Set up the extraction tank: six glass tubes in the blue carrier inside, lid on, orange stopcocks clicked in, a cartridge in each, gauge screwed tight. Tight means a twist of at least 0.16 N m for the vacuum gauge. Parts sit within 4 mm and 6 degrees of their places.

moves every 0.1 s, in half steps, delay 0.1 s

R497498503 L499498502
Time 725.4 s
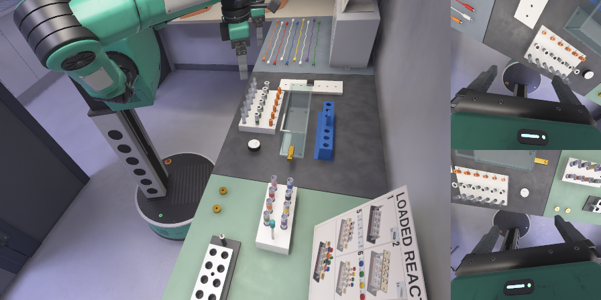C547 R497596416501600500505500400110e424535357 L513619505500600500505500400110e477591586

B501496497
L496498501 B503486488
B505473477
R500502485 B506461467
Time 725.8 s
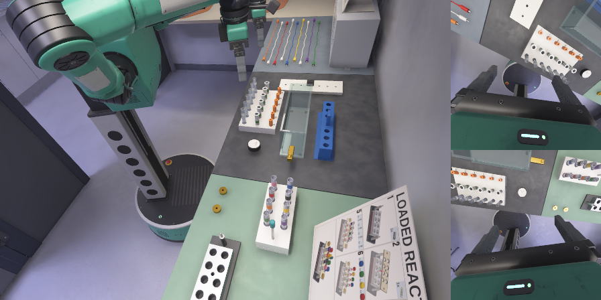C547 R496595411500600500503500400110e423535354 L515619499500600499502499400110e479591582

B507452459
B508445453
B509441450
B509441450
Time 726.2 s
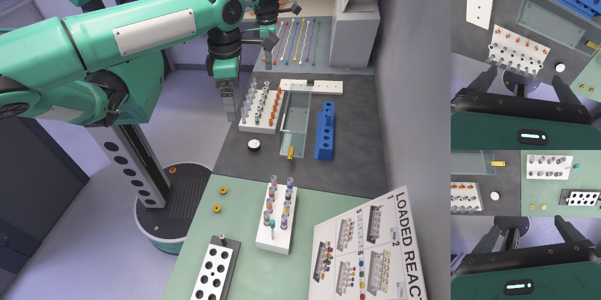C547 R489596370500600501489501401110e410535327 L519619455500600500489500401110e494591547

B508444452
B508450457
B507459465
B505470474
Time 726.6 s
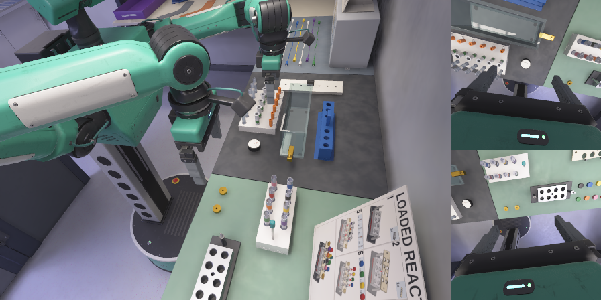C547 R476596330501600501476501403110e391535299 L517619410500600500475500403110e506591504

B503483485
hold
hold
hold
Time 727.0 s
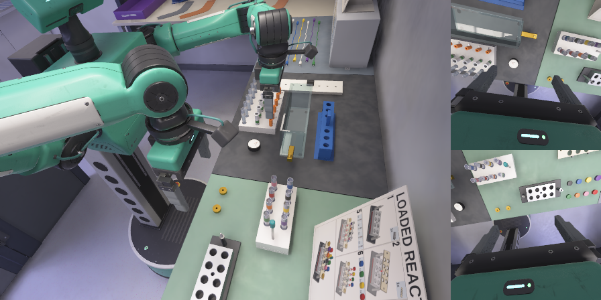C547 R472595321501600501472501404110e383534290 L516619400500600500472500404110e508591490

hold
hold
hold
hold
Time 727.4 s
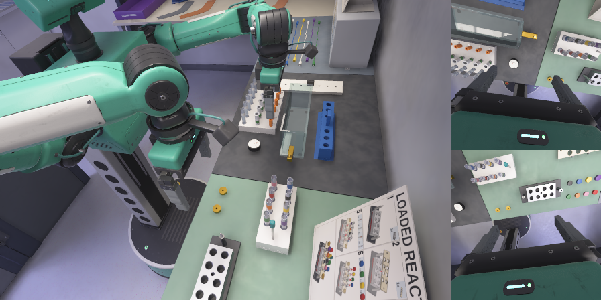C547 R472596320501600501472501404110e383535290 L516619399500600500472500404110e508591489

hold
hold
hold
Le499490498
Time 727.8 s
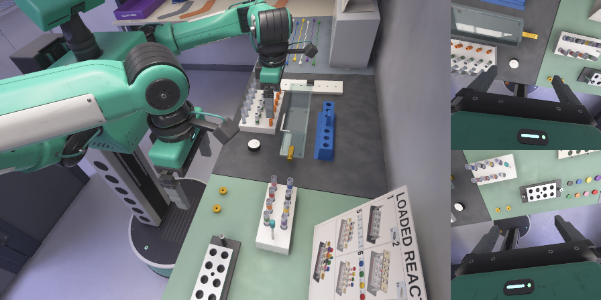C547 R472595321501600500472500404110e383535290 L516619400500600500472500404110e508591489

Le496468508
Le492448510
Le491446511
Le488446508
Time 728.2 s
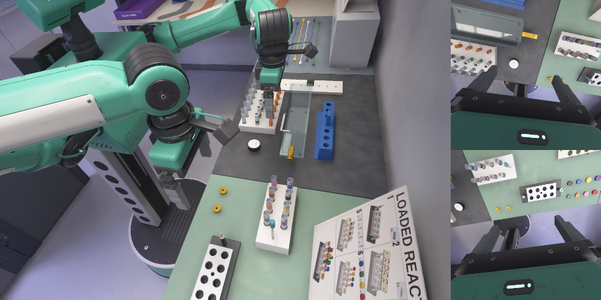C547 R472595321501600500472501404110e383535290 L516619400500600500472500404110e507584491

hold
hold
hold
R489502495 L497504517500496500500
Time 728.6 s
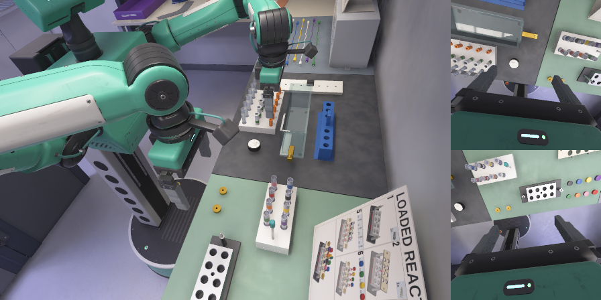C547 R472595321501600500472501404110e383535290 L516619400500600500472500404110e506577492

R477506484 L494508535500492500500
R459510470 L491516559500484500500
R445514457 L489524581500474500460e490512579
R439518451 L488528594500466500460e483512590
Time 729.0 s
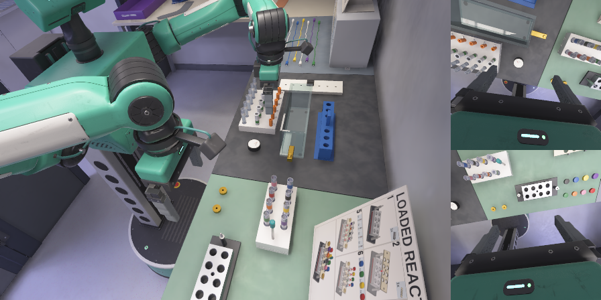C547 R465598315501600501472501404110e378538286 L515622409500600500481500402109e505579499

R440518449 L489528596500460500460
R439520447 L489532596500456500460
R439520447 L489532596500454500460
R438520445 L489530596500450500478
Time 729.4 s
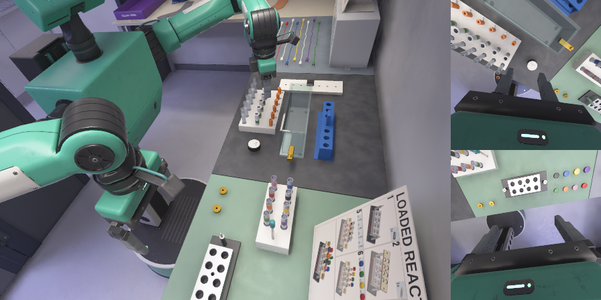C547 R452603304501600501472501404110e364551278 L513629430500600500513500401038e500582520

R436518446 L487530597500448500500
R437518448 L487530597501448502500e451514585
R444518451 L489530596501448502500
R459514463 L489530596500448500500
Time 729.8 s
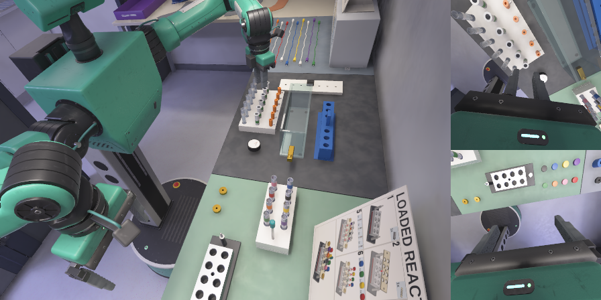C547 R439607292501600501472501404110e351572271 L511636452500600500551499414027e491587540

R473508477 L490532598500450500500
R485502491 L490532598500452500500
L489530596500452500500
L489530596500456500500
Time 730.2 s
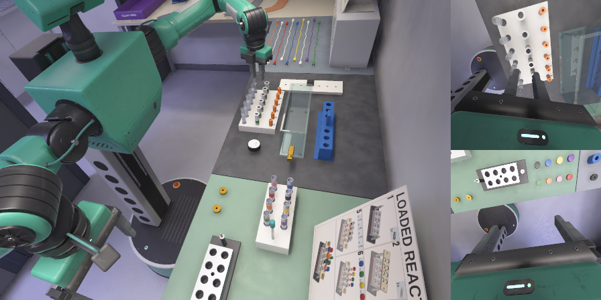C547 R434609287501600501472501404110e349589268 L509644473501600499580499440027e476592558

L489530596500460500500
L489534589501464502500
L490538579503472501500
L494536552502482499500
